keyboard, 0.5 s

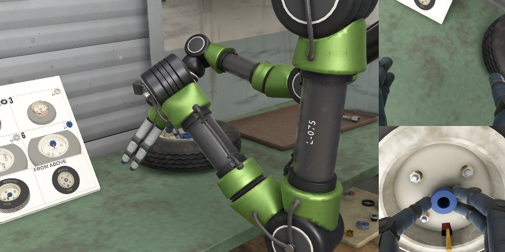R -31 440 1386, 0 100 0, 76 0 65, 25, tips 0 -21 144, 12 22 146, -12 21 146. L -97 352 1055, -39 81 44, 52 -20 83, 126, tips 0 76 145, 12 -74 147, -12 -74 146. Base. Camera 505, -1 29 96, 100 4 0

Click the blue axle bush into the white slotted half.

R> d2 f3 x15
